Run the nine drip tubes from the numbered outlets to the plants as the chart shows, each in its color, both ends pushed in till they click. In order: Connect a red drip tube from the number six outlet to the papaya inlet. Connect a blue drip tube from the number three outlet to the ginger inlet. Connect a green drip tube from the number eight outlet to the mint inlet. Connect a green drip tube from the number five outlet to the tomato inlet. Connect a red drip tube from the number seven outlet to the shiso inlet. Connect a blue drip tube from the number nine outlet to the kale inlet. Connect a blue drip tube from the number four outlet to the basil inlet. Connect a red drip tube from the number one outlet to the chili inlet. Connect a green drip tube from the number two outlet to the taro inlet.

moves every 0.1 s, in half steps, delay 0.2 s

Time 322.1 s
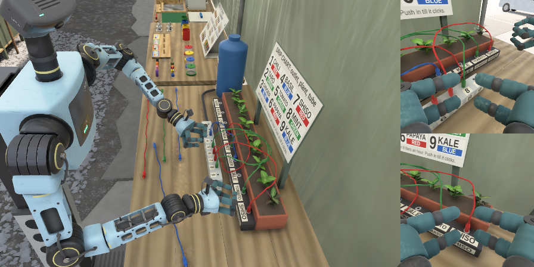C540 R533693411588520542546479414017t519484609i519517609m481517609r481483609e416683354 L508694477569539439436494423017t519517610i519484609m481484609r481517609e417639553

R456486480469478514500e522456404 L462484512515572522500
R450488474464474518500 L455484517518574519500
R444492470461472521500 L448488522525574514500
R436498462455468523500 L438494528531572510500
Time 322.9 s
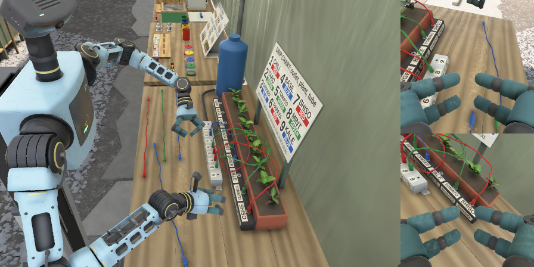C540 R518692403570552549571462440017t519484609i519517609m481517609r481483609e421668328 L493692482511563423403492479017t519517610i519484609m481484609r481517609e420635553

R418548430446452538500 L393550556566514492500
R424558430446452538500 L388560555566504494500
R431566432446452538500 L389568553565496497500
R440572437448452537500 L396572548562490500500
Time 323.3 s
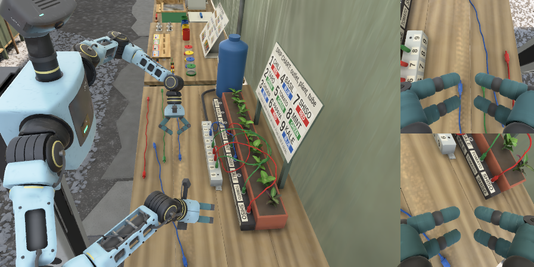C540 R503700392544579543590465474017t519484609i519517609m481517609r481483609e426649314 L475700491504586449400501493017t519517610i519484609m481484609r481517609e411628557

R449576444447452535500 L407576544557484504500
R461576455449452534500 L426574536550482507500
R471572464452456531500 L442572528542482510500
R482564475457460527500 L463564520533484509500
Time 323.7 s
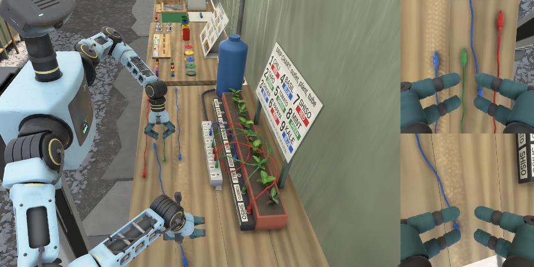C540 R494712383519595526598479506017t519484609i519517609m481517609r481483609e430649315 L460712499506597478401503487017t519517610i519484609m481484609r481517609e406626558

R489556483463466520500 L478554515527488509500
R495542491470474516500 L490542508520490507500
R497532497476480511500 L495532504515492505500
R497518499486488508500
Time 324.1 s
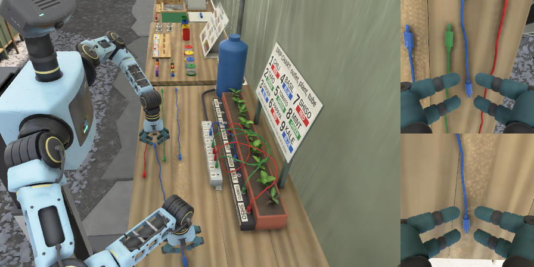C540 R492721379504599510596494526017t519484609i519517609m481517609r481483609e435653320 L456720502502600493402501480017t519517610i519484609m481484609r481517609e409630557

L498510501
L499502498503500501500
hold
hold
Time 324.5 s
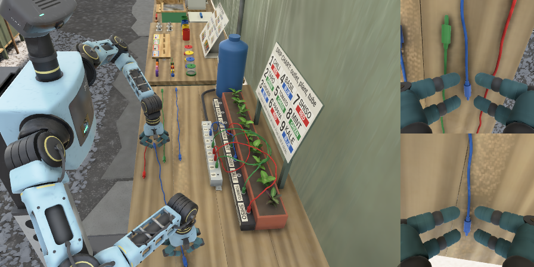C540 R492724378499600502595500533017t519484609i519517609m481517609r481483609e438657324 L456724502500600498403500478017t519517610i519484609m481484609r481517609e411634556

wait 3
R500500500
R500502500
hold
hold
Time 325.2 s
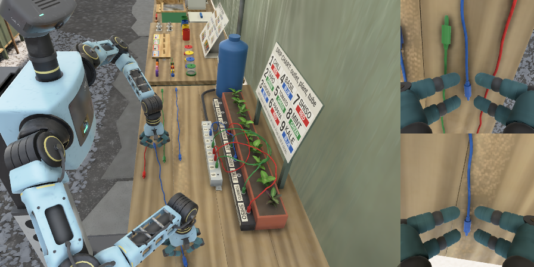C540 R492724378499600502595500533017t519484609i519517609m481517609r481483609e439657324 L456724502500600499402500478017t519517610i519484609m481484609r481517609e412634555

hold
R500520496500508500500 L498522501500494500500
R503540492499516498500 L496542501500490500500
R503550492 L496552501
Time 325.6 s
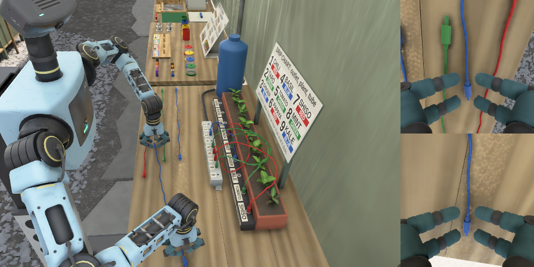C540 R492725378499600502595500532017t519484609i519517609m481517609r481483609e439657324 L456724502500600499403500477017t519517610i519484609m481484609r481517609e412635555

R502546493499510498500 L498548501499494498500
R499534496 L498534501
R497522499t500505500i500495500m500495500r500505500 L498522501t500495500i500505500m500505500r500495500
R497512499 L497512499
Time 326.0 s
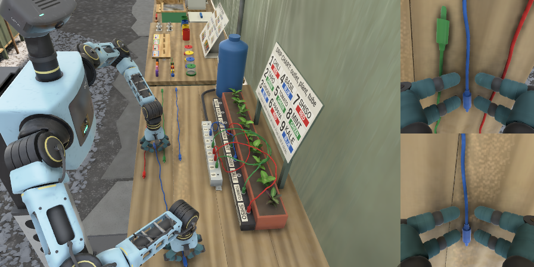C540 R493731378500600501597500526017t519484609i519517609m481517609r481483609e438659326 L456731503500600499404500473017t519517610i519484609m481484609r481517609e413637554

Rt500505500i500495500m500495500r500505500 Lt500494500i500505500m500505500r500495500
R499506498t500505500i500495500m500500501 Lt500495500i500505500
Rt500505500i500495500r500499500 L500506500t500495500i500505500m500499500r500501500
Rt500505500i500495500m500501500 Lt500495500i500505500
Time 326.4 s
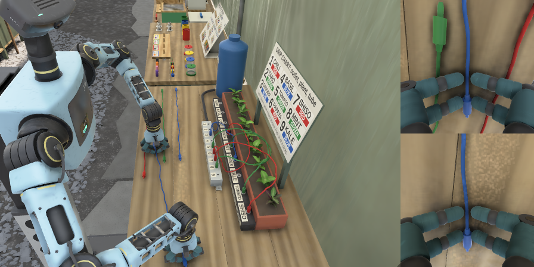C540 R492733377500600501597499526006t519489609i519512609m481513609r481487609e438660326 L456733503501600498404500473006t519511609i519488609m481487609r481513609e413639554

Rt500505500i500495500 Lt500495500i500505500
Rt500505500i500495500 L500504500t500495500i500505500
R499504498t500501499i500498498m500498499r500502499 Lt500499498i500502498m500502499r500498499
R499498498t500503497i500494496m500494497r500506497 L500498500t500497497i500506496m500506497r500494497
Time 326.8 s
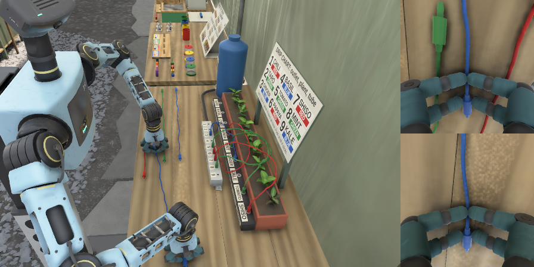C540 R492733378500600502597499526000t519494610i519508610m481514609r481486608e438660326 L455733503501600498404500473000t519507610i519492610m481486609r481514609e413639554

R499488498t500505496i500491494m500491495r500509495 L500486500t500495495i500509493m500509495r500491495
R497466499t500505496 L500464500t500494496
R497446499 L497446499
R496450500 L496452500
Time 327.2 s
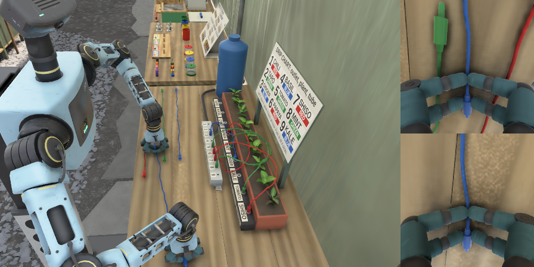C540 R493732377500600501597500525000t519494609i519508609m481512608r481488608e438659326 L456731503501600498404500473000t519507609i519493608m481488608r481512608e413638554

hold
hold
hold
hold
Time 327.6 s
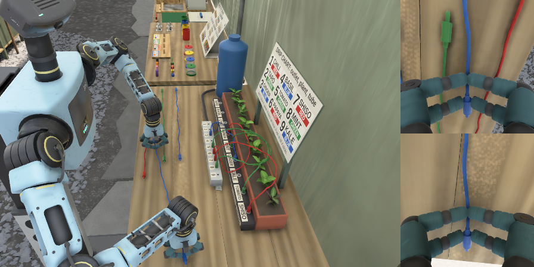C540 R492726377500600501597499526000t519494609i519507609m481512608r481488608e438657324 L456726503501600498404500473000t519506609i519493608m481488608r481512608e411635555

L497498499
hold
hold
hold
R500480504505506502500 L500480496496496500500
